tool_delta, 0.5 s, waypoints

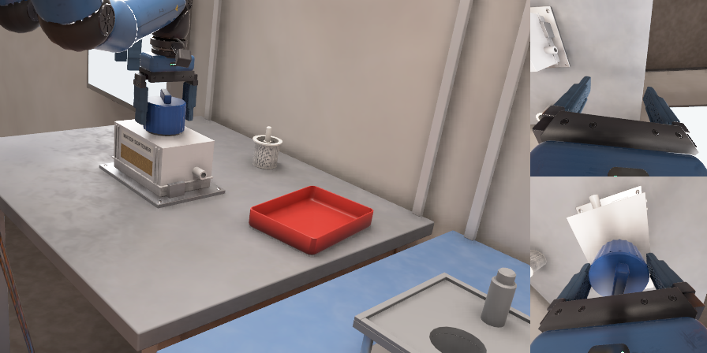R -163 321 1129, 1 100 0, -79 1 -61, 94. L -297 272 1390, 0 100 0, -48 0 88, 94. Base. Camera 461, 4 35 93, 99 -12 0

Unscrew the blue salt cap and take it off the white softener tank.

R500500500500500619476 L500500500 B500500500
